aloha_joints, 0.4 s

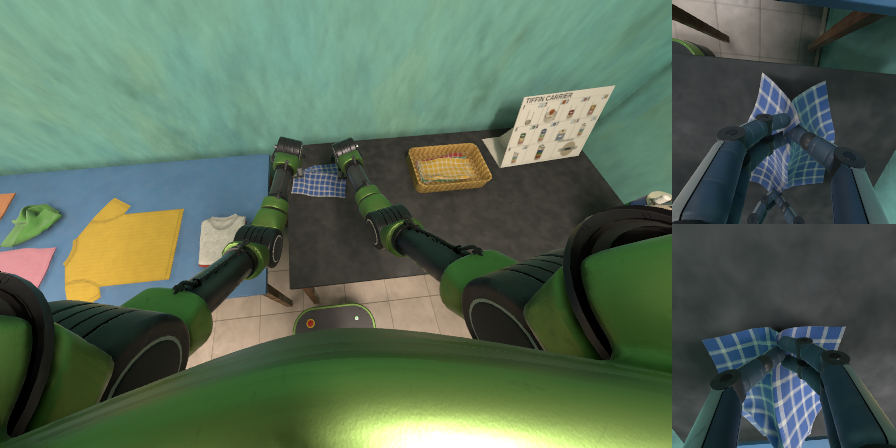R joints -12 35 50 -10 -47 -163, 723 -97 49, -1 0 -100, -100 0 1, 0, tips 0 -7 145, 12 3 146, -12 3 146. L joints -13 32 61 -11 -53 -163, 723 86 88, 3 0 -100, 100 0 3, 0, tips 0 11 143, 12 -2 144, -12 0 145. Torso joints 683. Base. Camera 97 -7 867, 43 -5 -90, -11 -99 0
[-0.234, 0.567, 1.062, -0.193, -0.919, -2.847, 0.00, 0.000, 0.011, 0.143, 0.012, -0.002, 0.144, -0.012, 0.000, 0.145, -0.212, 0.613, 0.878, -0.182, -0.824, -2.847, 0.00, 0.000, -0.007, 0.145, 0.012, 0.003, 0.146, -0.012, 0.003, 0.146, 0.683, 0.000, 0.000, 0.000]

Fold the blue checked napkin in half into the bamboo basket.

[-0.235, 0.568, 1.066, -0.193, -0.926, -2.847, 0.00, 0.000, 0.003, 0.140, 0.012, 0.002, 0.143, -0.012, 0.009, 0.141, -0.212, 0.612, 0.885, -0.181, -0.828, -2.848, 0.00, 0.000, 0.004, 0.139, 0.012, -0.005, 0.142, -0.012, -0.005, 0.142, 0.683, 0.000, 0.000, 0.000]
